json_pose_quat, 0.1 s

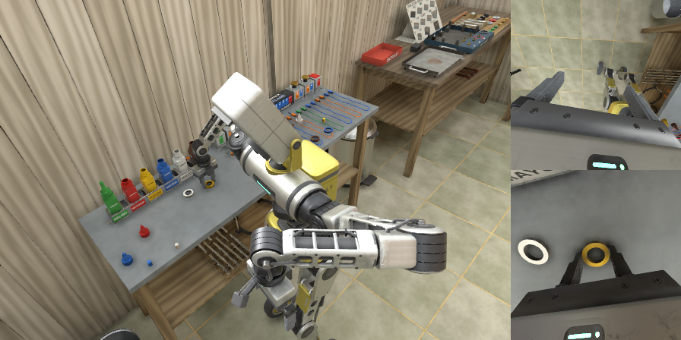R 114 -508 14, 0 0 -100, -98 -22 0, 47. L 302 317 360, 0 0 -100, 0 -100 0, 110. Base. Camera 493 656 1095, -36 -67 -65, -83 54 -9
{"right": {"position": [0.114, -0.508, 0.014], "rotation": [0.000, 0.780, -0.626, -0.002], "gripper": 0.047}, "left": {"position": [0.302, 0.317, 0.360], "rotation": [0.000, -1.000, 0.000, 0.000], "gripper": 0.110}, "base": [0.000, 0.000, 0.000]}

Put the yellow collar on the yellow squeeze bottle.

{"right": {"position": [0.114, -0.508, 0.022], "rotation": [0.000, 0.780, -0.626, -0.001], "gripper": 0.037}, "left": {"position": [0.303, 0.317, 0.360]}}
